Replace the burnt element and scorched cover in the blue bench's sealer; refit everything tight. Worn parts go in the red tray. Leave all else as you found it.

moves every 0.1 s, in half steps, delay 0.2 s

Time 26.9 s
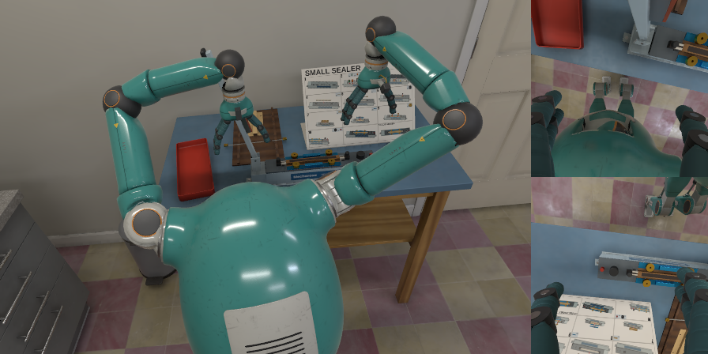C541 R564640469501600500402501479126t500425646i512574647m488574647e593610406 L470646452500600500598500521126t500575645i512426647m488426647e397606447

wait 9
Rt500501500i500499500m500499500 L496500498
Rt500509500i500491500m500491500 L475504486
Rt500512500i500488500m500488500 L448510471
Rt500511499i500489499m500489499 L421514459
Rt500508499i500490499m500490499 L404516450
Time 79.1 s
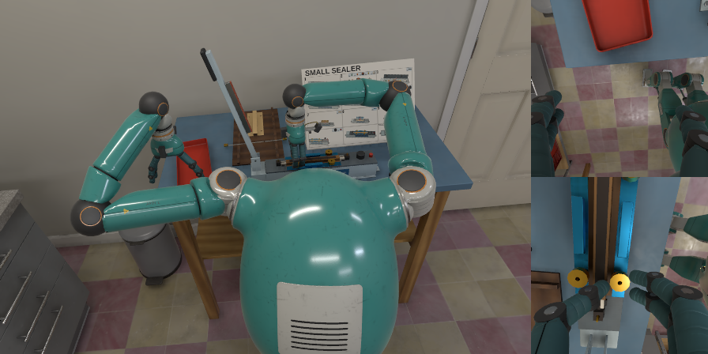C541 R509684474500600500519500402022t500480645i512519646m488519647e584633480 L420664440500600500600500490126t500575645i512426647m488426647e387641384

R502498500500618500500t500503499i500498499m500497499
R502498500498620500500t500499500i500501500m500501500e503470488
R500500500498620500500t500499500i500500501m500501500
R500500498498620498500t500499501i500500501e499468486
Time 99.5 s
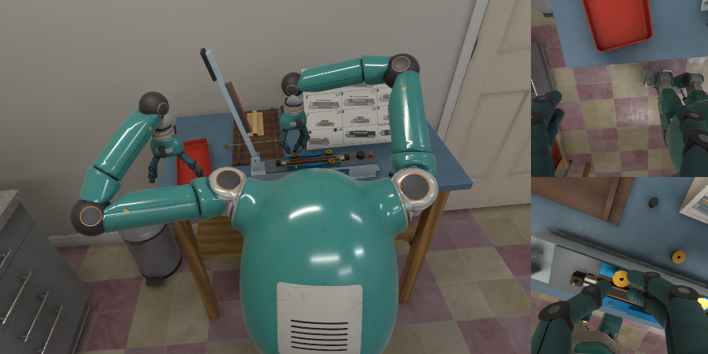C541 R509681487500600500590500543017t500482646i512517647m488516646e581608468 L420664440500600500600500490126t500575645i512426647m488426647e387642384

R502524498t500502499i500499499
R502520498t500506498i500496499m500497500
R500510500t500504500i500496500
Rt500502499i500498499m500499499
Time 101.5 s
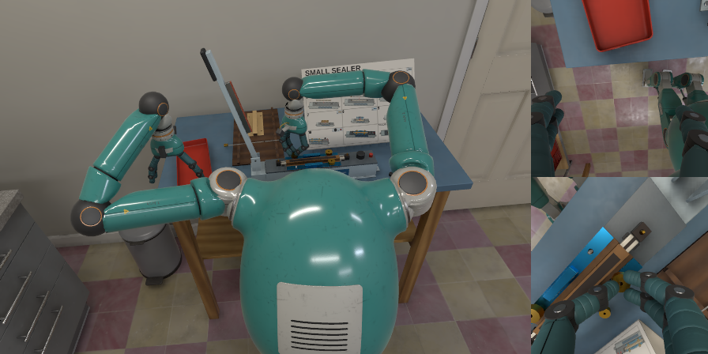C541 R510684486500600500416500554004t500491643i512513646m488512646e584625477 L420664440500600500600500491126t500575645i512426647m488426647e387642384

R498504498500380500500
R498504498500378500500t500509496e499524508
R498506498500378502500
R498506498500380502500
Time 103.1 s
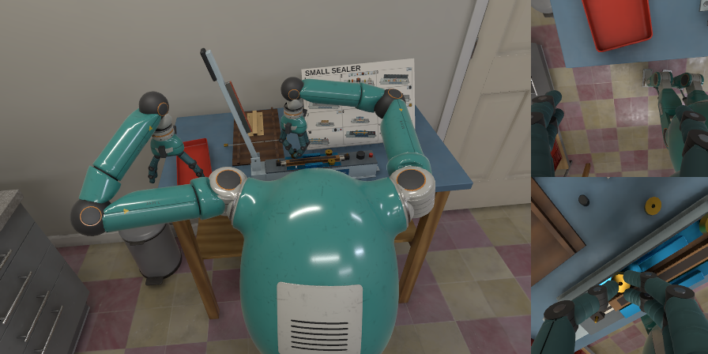C541 R509684487500600501587500452004t500491644i512512646m488512646e582641482 L420664440500600500600500490126t500575645i512426647m488426647e387641384

R498500498500508500500t500505498i500494498m500495498
R498498498500548500500t500496500i500501499m500502499
R500498500498594500500t500490502i500506501m500506501
R500498500498616500500t500489502i500507501m500507501e502482496
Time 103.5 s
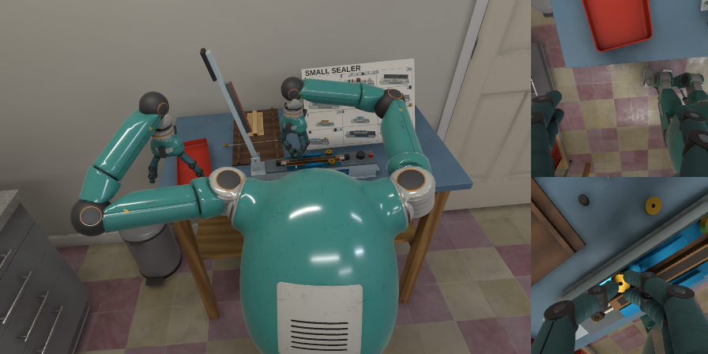C541 R509684487500600500587500450004t500491644i512512646m488512646e582641482 L420664440500600500600500490126t500575645i512426647m488426647e387641384

R500500500498620498500
R502500500498618498500e506476494
R502498502500618498500t500499500i500499500m500499500
R502498500500620498500t500504499i500496499m500497499
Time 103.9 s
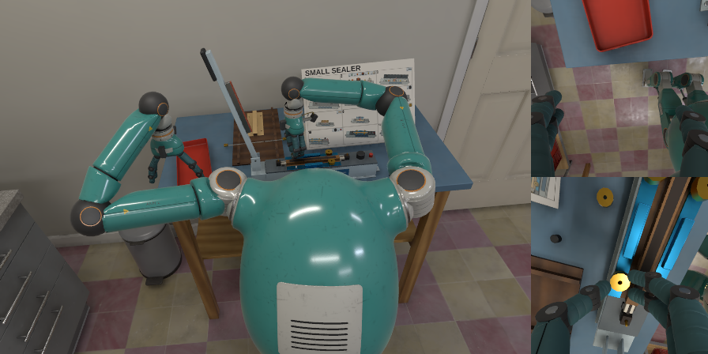C541 R509684487500600500526500404020t500481645i512518647m488518647e583638481 L420664440500600500600500491126t500575645i512426647m488426647e387642384

R502500498498620500500t500503500i500498500m500498500
R500500500498620500500t500503499i500497499m500498499e503474492
R500500500498620498500t500500501i500500501m500500501
R500500498500620498500t500503499i500497499m500498499
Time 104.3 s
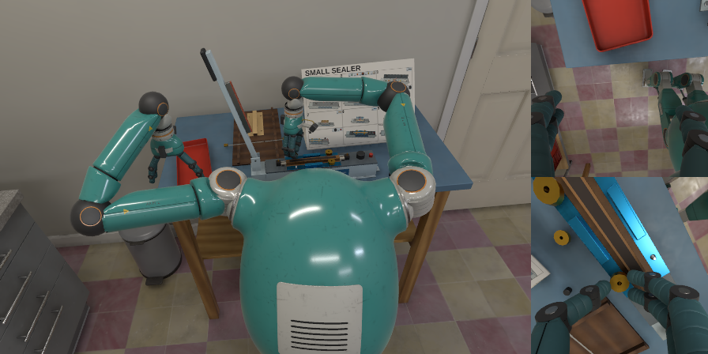C541 R509684487500600500442500419017t500482645i512516646m488517646e584634480 L420664440500600500600500491126t500575645i512426647m488426647e387641384

R502500498500618500500t500499500i500501500m500501500
R502500500498620500500t500499500m500500501e503474490
R500500500498620500500t500499501m500501501
R498500498498618498500
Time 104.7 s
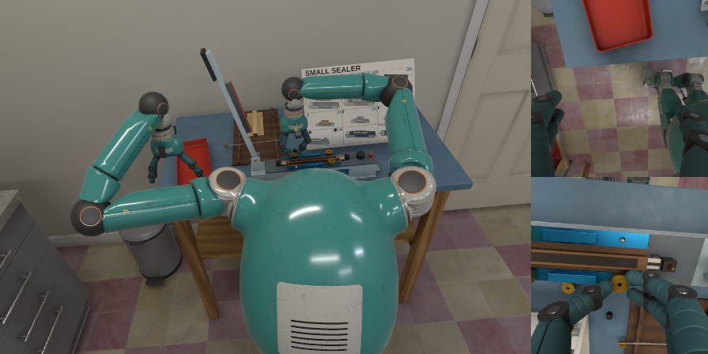C541 R509684486500600500400500494014t500484645i512515646m488516646e584629478 L420664440500600500600500490126t500575645i512426647m488426647e387641384

R500500498498618498500e497472488
R500500500498620500500
R500498500500620500500e497470486
R500500500498620498500
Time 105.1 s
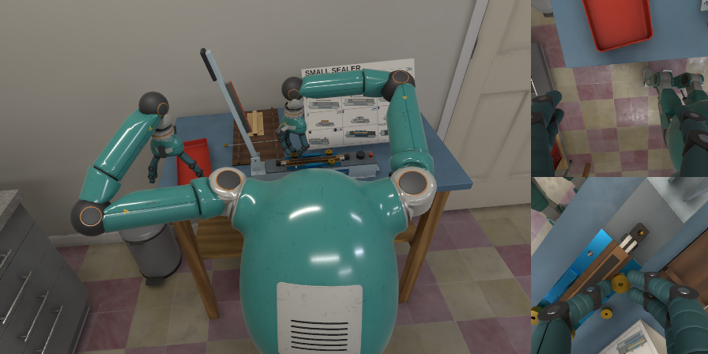C541 R509684486500600500425500566017t500483645i512517646m488517647e584623476 L420664440500600500600500491126t500575645i512426647m488426647e387642384

R498500500498620500500e493466482
R498500500498620500500
R498498500498618498500
R500500500498618498500e489468481
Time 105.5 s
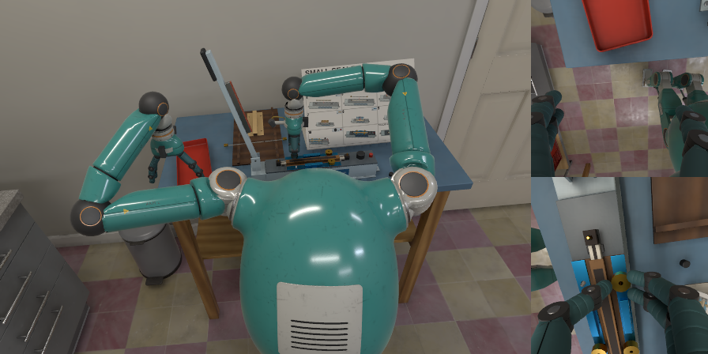C541 R509684486500600500515500599016t500483646i512517646m488517647e583616473 L420664440500600500600500490126t500575645i512426647m488426647e387641384

R498500500500610500500m500499500
R500502500500570500500t500504499i500498500m500496499
R500506500500526500500t500504500i500497500m500496500
Rt500502499i500499499m500498499
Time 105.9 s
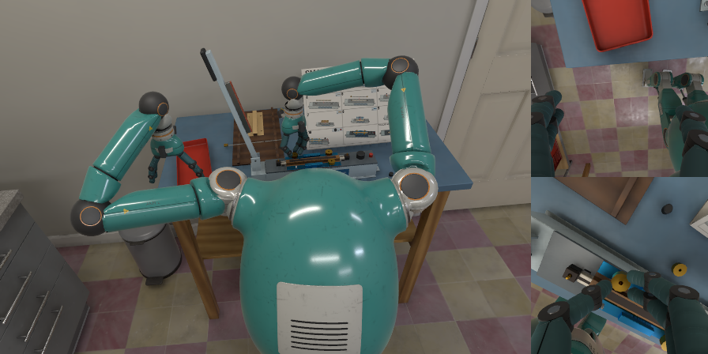C541 R509684486500600500585500553016t500483646i512517646m488517647e581609469 L420664440500600500600500490126t500575645i512426647m488426647e387641384

Rt500504499i500496499m500496499
Rt500504498
R500502500500492500500t500504499m500496499
R500502500500450500500t500503499
